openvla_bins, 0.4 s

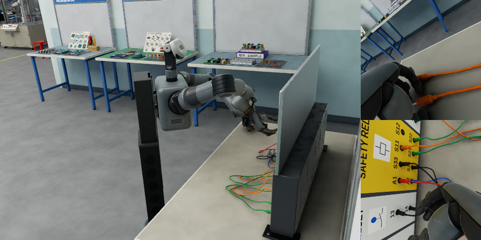R 490 26 1715, 97 10 22, -5 98 -21, 37, tips 17 20 124, 26 73 125, 6 74 125, -13 41 67. L 449 64 2167, 6 92 39, -9 40 -91, 14, tips 17 -25 107, 26 -68 108, 6 -44 75, -13 -40 67. Base. Camera 921, -6 -92 -39

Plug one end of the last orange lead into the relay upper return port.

128 128 128 128 128 128 97 128 128 128 128 128 128 128 128 128 128 128 128 128 129 128 128 128 128 19 128 124 128 127 133 128 128 128 128 128 128 128 128 128 128
